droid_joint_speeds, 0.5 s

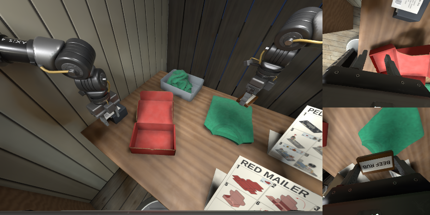R joints 125 43 -129 94 -75 24 98, 537 -404 284, 0 0 -100, 61 -79 0, 94. L joints 115 32 -114 121 -70 12 52, 458 223 230, 1 0 -100, 82 -57 1, 50. Torso joints 850. Base. Head 0 48. Camera 129 -1 665, 67 0 -74, 0 -100 0

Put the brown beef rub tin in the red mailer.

[-0.16, -0.38, 0.27, 0.39, 0.17, -0.11, 0.39, 0.21, 0.00, 0.00, 0.00, 0.00, 0.00, 0.00, 0.00, 0.54, 0.001, 0.000, 0.000, 0.000, 0.00, 0.00]
